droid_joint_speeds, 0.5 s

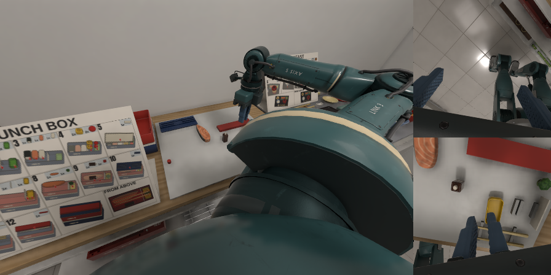R joints 80 115 -72 117 -82 95 10, 239 -521 135, 1 0 -100, -12 -99 0, 16. L joints 121 85 -87 132 -64 112 -128, 273 330 224, 0 0 -100, 0 -100 0, 110. Torso joints 359. Base. Head -53 42. Camera 79 -67 444, 45 -59 -67, -80 -60 0

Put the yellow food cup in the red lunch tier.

[-0.04, 0.26, -0.53, -0.01, -0.20, -0.50, 0.35, 0.85, -0.01, 0.01, -0.01, 0.01, -0.01, -0.01, -0.01, 0.00, 0.005, 0.000, 0.000, 0.000, 0.00, 0.00]
